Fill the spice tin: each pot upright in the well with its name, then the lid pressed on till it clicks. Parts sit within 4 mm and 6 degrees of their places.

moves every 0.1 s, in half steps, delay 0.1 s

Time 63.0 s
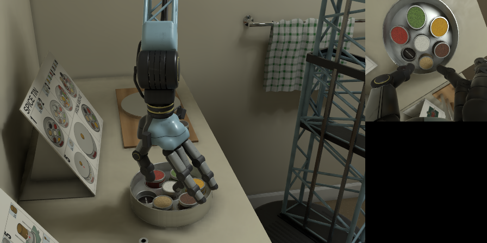C528 R491646463503600497583495444056t500459676i530619662m500538679r470618663e499492548

R510484609501522498500i500504497e498450570
R512494613501522498500m500501500r500505496e501456567
R511496611500522500500i500501499e504458567
R511498611501522498500
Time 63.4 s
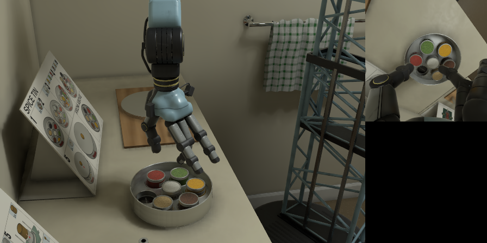C528 R493642487503600496573495431061t500457676i530624657m500541678r470623659e499481563

R512500610501522498500
R512502610501522498500e507470562
R512504610501522498500e507474565
R512508613500522500500e509478559
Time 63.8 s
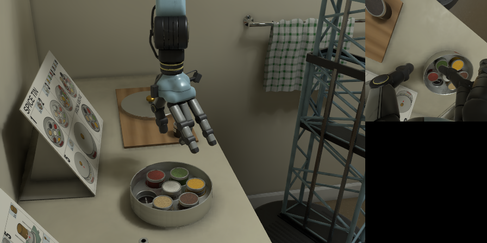C528 R496643511503600496560495420061t500457676i530624657m500541678r470625657e501474576

R511508611500522500500
R512508610501522498500
R511508607501520498500e511488563
R510510601500520500500e512494565
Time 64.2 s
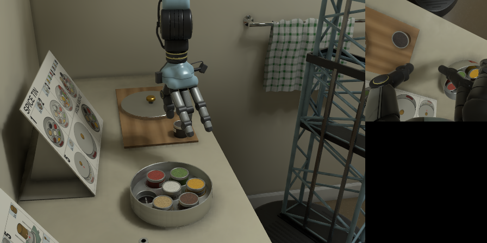C528 R498644535502600495546495411061t500457676i530624657m500541678r470625657e504470589

R510510591500518500500e512496558
R509506566500512500500e510498544
R505504541503508500500
R502502518
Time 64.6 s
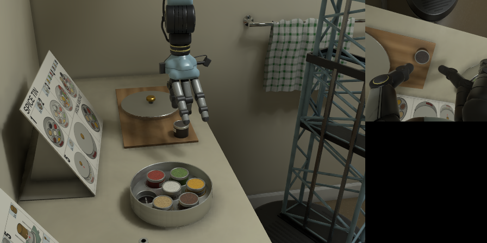C528 R500646553502600495535494407061t500457676i530624657m500541678r470625657e506470599

R499502504500502500500
hold
hold
hold
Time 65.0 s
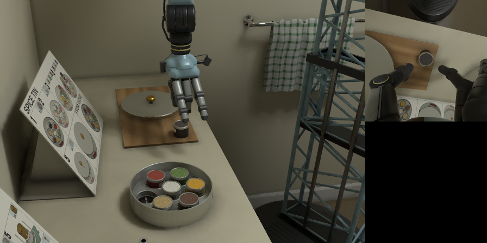C528 R500646554502600495534495406061t500457676i530624657m500541678r470625657e506470600

hold
hold
hold
R503508500
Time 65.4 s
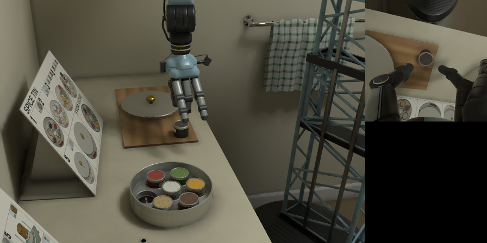C528 R500646554502600495534495406061t500457676i530624657m500541678r470625657e506470600

R504518498
R505532496
R507544497
R506548499
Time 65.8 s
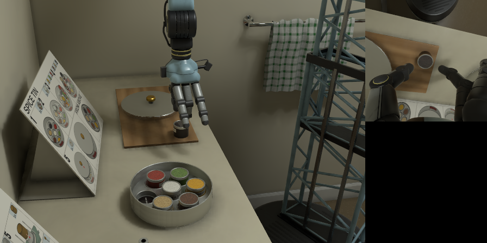C528 R501653553502600495534495406061t500457676i530624657m500541678r470625657e504477600

R502540501t500502500m500499500
R500528500t500505500m500495500
R501518498
R500508500t500505500m500495500
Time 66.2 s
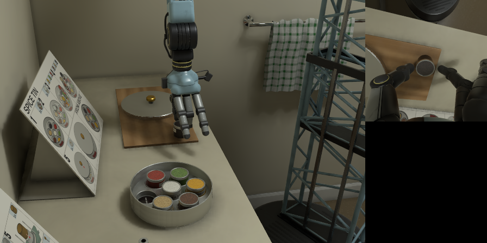C528 R501660553502600495534495406055t500460676i530624657m500538678r470625657e502484601

Rt500505500m500495500
Rt500505500m500495500
Rt500505500m500495500
Rt500501500m500498500
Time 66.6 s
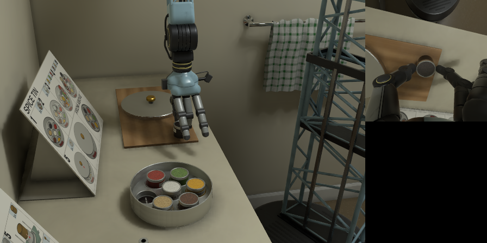C528 R501660554502600495534495406047t500464676i530624657m500534678r470625657e502484601

Rt500502499i500496503m500496499r500496503
Ri500494505r500495505
R500488500t500504499i500494505m500495499r500493506
R500472500i500495504m500496499r500493506e507474500
R501446498i500495504r500496503e514446495
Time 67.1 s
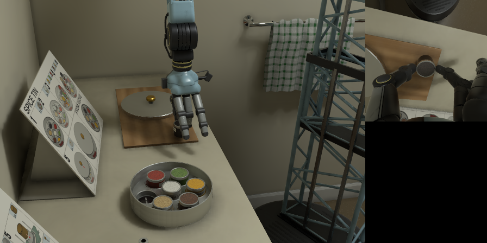C528 R501658553501600495534495406046t500464676i530618662m500534678r470618663e503481601

R501426496e520424482
R494422474e519422470
R488432449i500498501r500498501e513438458
R480458422501502498500e500472448
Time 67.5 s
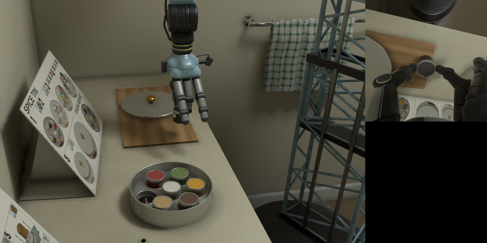C528 R500642548501600495534495406046t500464676i530614665m500534678r470615665e507466596

R475486405e488504445
R473500397500502500500e484522444
R473500397500502500500e484524444
R475500398500504500500e484528447
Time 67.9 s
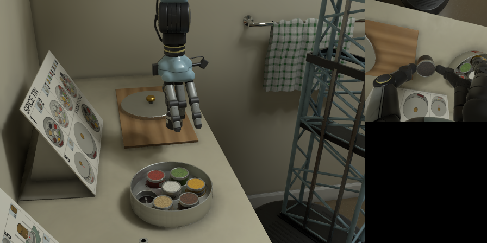C528 R494640527502600495532495405046t500464676i530613666m500534678r470613666e504469583

R474502400
R474506400499502502500
R472506398499502502500
R473508397e488540445
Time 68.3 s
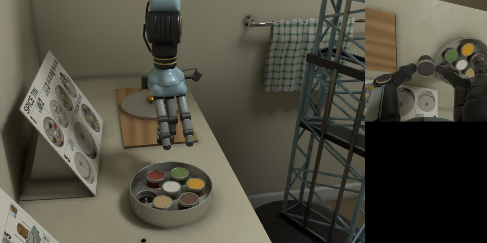C528 R489641504502600495530495405046t500464676i530613666m500534678r470613666e501476570

R474508400499502502500e491540444
R474510400499504502500e493542441
R474510400
R476510406499502502500
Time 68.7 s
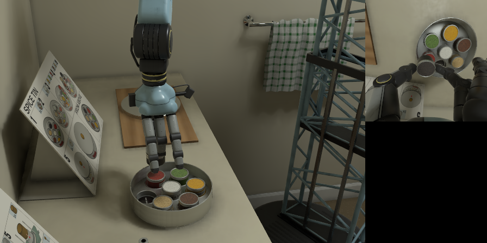C528 R483643482502600495528495404046t500465676i530613666m500534678r470614666e499486558

R480508422
R487506443499502502500
R491502464
R496500485
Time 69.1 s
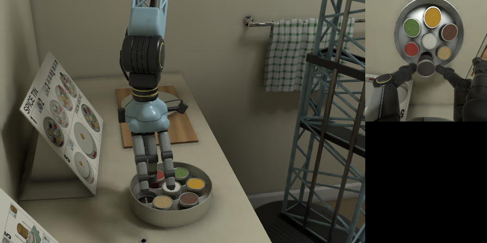C528 R480645469501600495526495404046t500465676i530613666m500534678r470614666e499491549

hold
hold
R500500500
hold
hold
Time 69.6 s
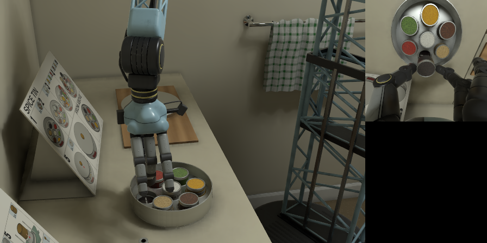C528 R479645468501600495527495404046t500465676i530613666m500534678r470614666e499491548

hold
R500510500
R500522500e496522502
R500538500
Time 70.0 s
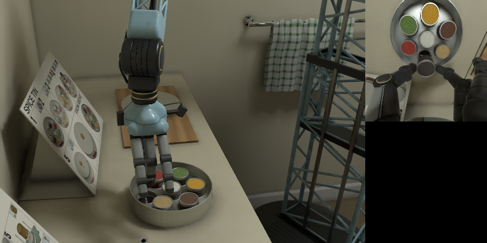C528 R480647468501600495527495404046t500465676i530613666m500534678r470614666e499494548

R497548500
R500546500
R500534500
R500524500
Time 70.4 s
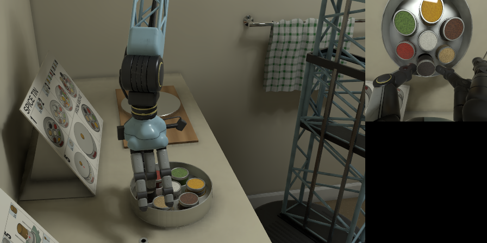C528 R479657468501600495526495404046t500465676i530613666m500534678r470614666e498501546

R500522500
R500520500
R500518500
R500508500
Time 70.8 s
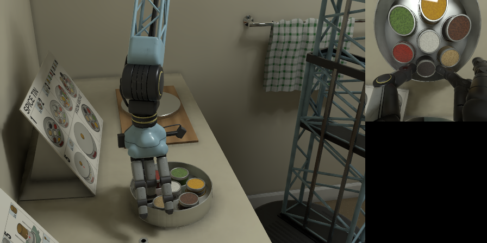C528 R479661468501600495526495404046t500465676i530613666m500534678r470614666e498504544

hold
hold
hold
R500500500
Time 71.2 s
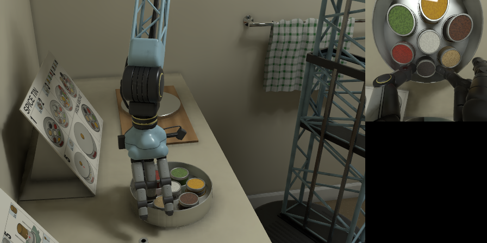C528 R479661468501600495526495404046t500464676i530613666m500534678r470614666e498504544

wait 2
Rt500501500m500498500
R500498500t500501500m500500501
R500496500t500499500m500501500
R501494498
R501488498t500498500m500501499
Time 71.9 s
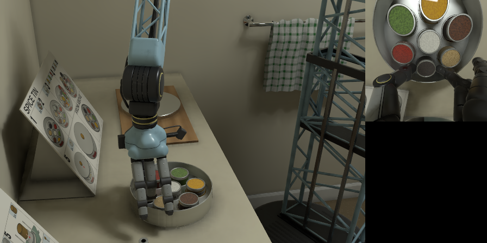C528 R479661468501600495526495404048t500464676i530613666m500535678r470614666e499504544

R500478500t500498500m500501500e498490513
R499452504t500496500m500503500e498468523
R501432513t500499500i500504497m500501500r500504497
R497430538i500508494r500507494
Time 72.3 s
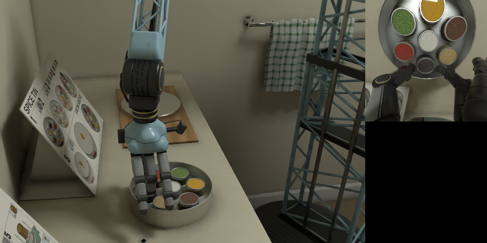C528 R479653469501600495526495404052t500461676i530613666m500536678r470614665e499496548

R498444568i500508494r500508494
R495466593i500507495r500507495
R494486604i500505497r500505497e497474579
R495496605
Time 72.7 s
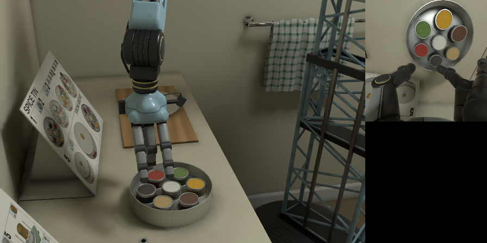C528 R478643485500600495527495404052t500461676i530623658m500537678r470624658e499485562

R494496604
R494496604r500501499
R495496602i500501499e507482579
R494498604501500498500
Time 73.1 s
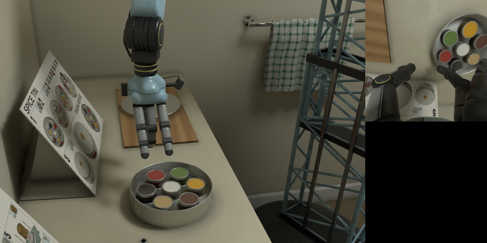C528 R477642507500600495527495404052t500461676i530623658m500537678r470623658e500480578

R495500605i500502498
R494500604
R495500602e515492578
R494502604
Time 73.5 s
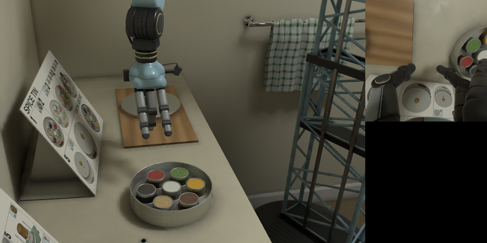C528 R476642530501600495527495404052t500461676i530623659m500537678r470623658e503477595

R495504605
R495504602
R495504602e524502579
R494504604
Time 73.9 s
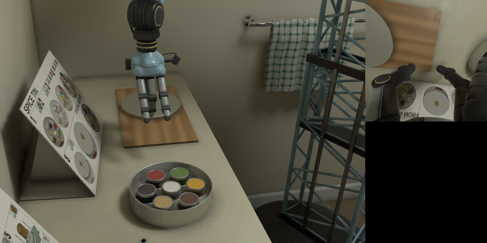C528 R475643553501600495527495404052t500461676i530623659m500537678r470623658e508476612

R494506607
R494506604
R495506602e534514576
R495506602
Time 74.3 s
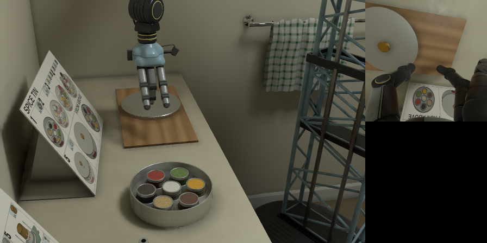C528 R473644576501600495527495404052t500461676i530623659m500537678r470623658e514477628

R495508602
R494506594
R496506581e533516556
R498504558e526514543
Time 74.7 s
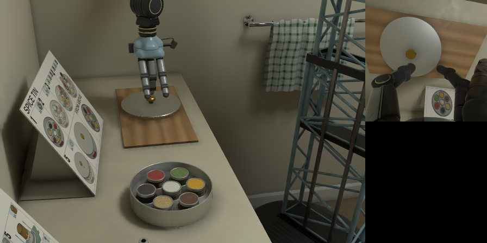C528 R472645597501600495527495404052t500461676i530623659m500537678r470623658e522480642

R499502536e514508522
R498500516e505500506
hold
hold
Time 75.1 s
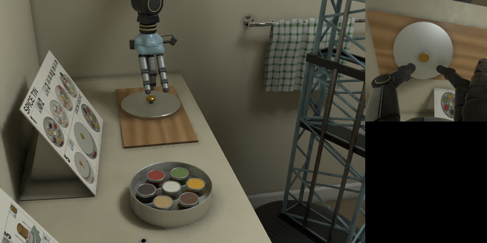C528 R472646604501600495527495404052t500461676i530623659m500537678r470623658e525481645

hold
hold
hold
hold
R502508501t500502500i500502498m500498500
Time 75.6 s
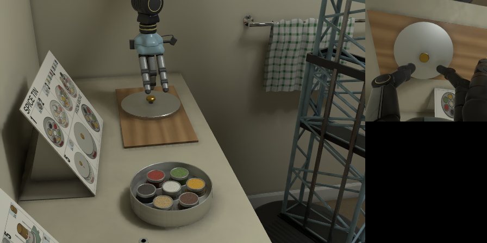C528 R472646604501600495527495404052t500461676i530623659m500537678r470623658e524481645

R502520501m500497500
R504538501t500507499i500499500m500490498r500499501
R505550504t500501500i500503498m500499500r500501498
R505552504i500505496r500502498
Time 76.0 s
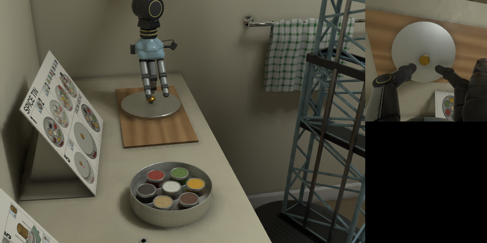C528 R473654605501600495527495404042t500465676i530620662m500530677r470622659e522487644

R502544501500500500500t500501500i500505495m500500501
R502532501t500505500m500496500
R502520501
R501510498t500505500m500495500
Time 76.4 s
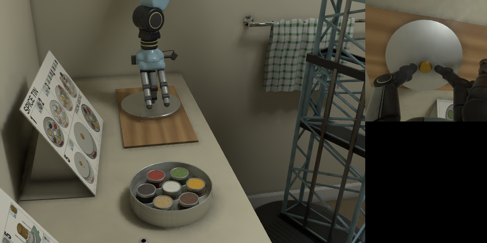C528 R473661605501600495527495404038t500468676i530624657m500530678r470622659e520493643

Rt500505500m500496500
Rt500501500m500496500
Rt500499500m500496500
Rm500496500
Rt500503499m500498499r500502498
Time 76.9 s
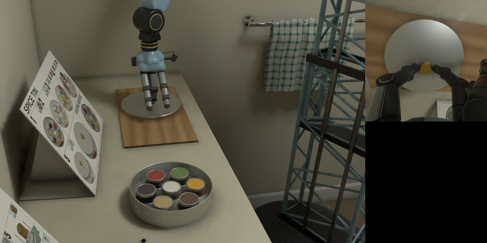C528 R473661605501600495527495404032t500469676i530624657m500524678r470622659e520493643

Rt500509498i500497503m500490497r500499500
Rt500514496i500494505m500482493r500496503
Rt500515495i500493506m500479492r500493505
Ri500492506m500479492r500494504
R500496500t500514496i500492506r500496503
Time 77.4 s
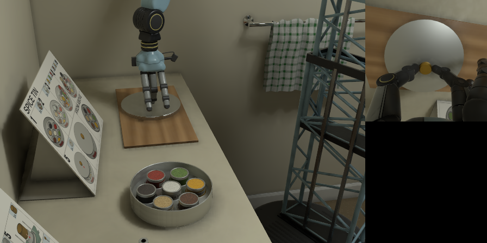C528 R473662605501600495527495404028t500472675i530619662m500523677r470612668e520493643

R500486500i500492506e509494511
R502472497i500492505r500501499e510482510
R506454482i500492505e503460492
R508442459i500492505e498448479
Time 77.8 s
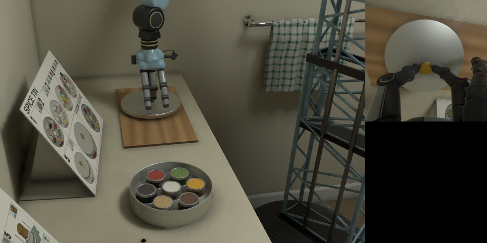C528 R473658604501600495526495404028t500472675i530609669m500523677r470606671e521488643

R510454428i500492505r500503498
R515474407i500491504
R518486397
R517486394i500495502e464482424
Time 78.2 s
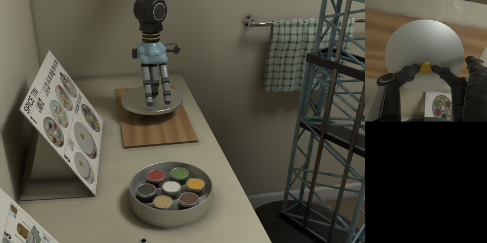C528 R476649588501600495527495404028t500472675i530598675m500523677r470605672e515480630

R519488395e467488427
R518488397e470488426
R519490395e472490423
R517492394e473496421
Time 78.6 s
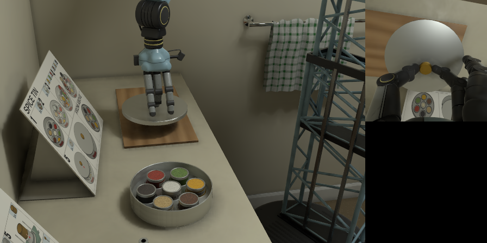C528 R480647565501600495526495404028t500472675i530595676m500523677r470605672e508477613

R517492394e476498424
R519494395e479498423
R519494395e480504422
R519496395e483504421
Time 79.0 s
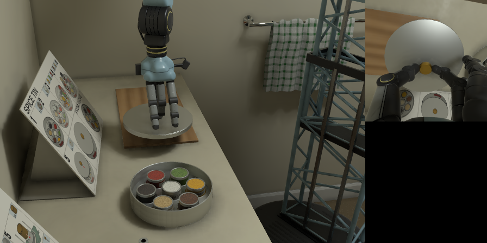C528 R483646542501600495526495404028t500472675i530595676m500523677r470605672e503476596

R516496396e486504421
R518496397e488508425
R519496395e491508424
R518496397e493512428
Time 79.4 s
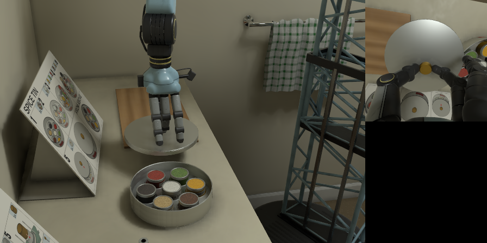C528 R487646519502600495527495404028t500472675i530595676m500523677r470605672e500478579

R516496403e495514432
R515498415e497512439
R510498438e499510457
R506498465
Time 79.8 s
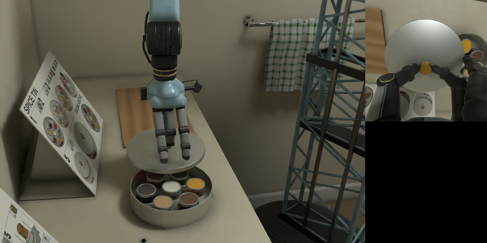C528 R491646499502600495527495404028t500472675i530595676m500523677r470605672e499481566

R503496485
R501498496
hold
hold
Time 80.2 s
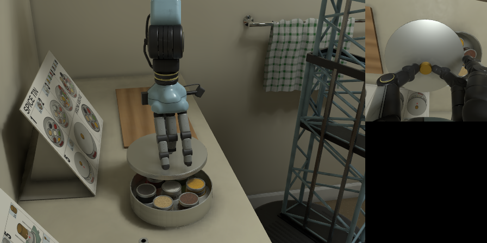C528 R491646496501600495527495404028t500472675i530595676m500523677r470605672e499481564

hold
hold
hold
R502498487
R505498469
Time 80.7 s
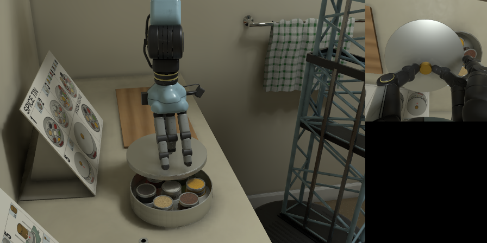C528 R491646495501600495527495404028t500472675i530595676m500523677r470605672e499481564

R511498441
R513498421e502516447
R516502413e502524442
R513508421e504524444
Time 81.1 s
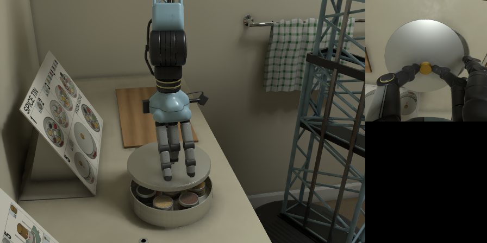C528 R494646479502600495526495404028t500472675i530595676m500523677r470605672e500485553

R508514444e503524455
R506514472e500520476
R503510492
hold
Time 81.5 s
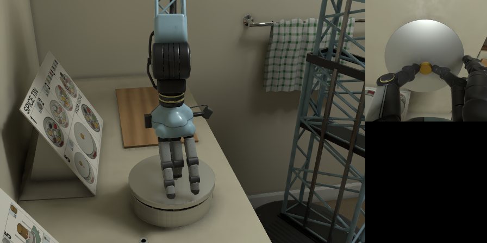C528 R495649471502600495526495404028t500472675i530595676m500523677r470605672e500489547

R499498502499500502500
R500498500
hold
hold
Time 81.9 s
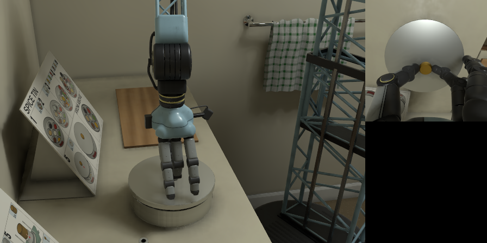C528 R495649471501600495526495404028t500472675i530595676m500523677r470605672e500489546

hold
R500502500
R500508500
R500510500
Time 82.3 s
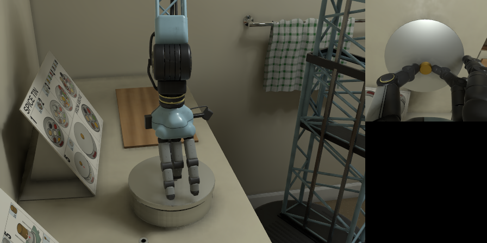C528 R495650471501600495526495404028t500472675i530595676m500523677r470605672e500490546

R500510500
R500508500
R500508500
hold
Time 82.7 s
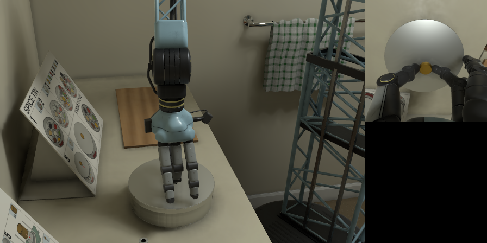C528 R495652471501600495526495404028t500472675i530595676m500523677r470605672e500492545

hold
hold
hold
hold
